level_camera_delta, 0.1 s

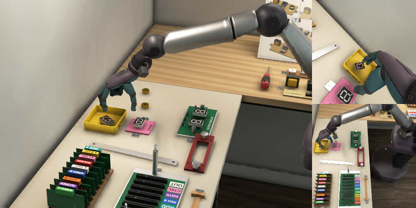R -102 828 1449, 2 100 0, -100 2 5, 75, tips 15 2 124, 24 92 126, 7 92 126, -10 41 65, -21 39 59. Base. Camera 898, 1 49 87, 100 -2 0

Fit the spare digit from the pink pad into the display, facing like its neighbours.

R527497496498435501501t500499500i500500500m500500500r500500501l500500500
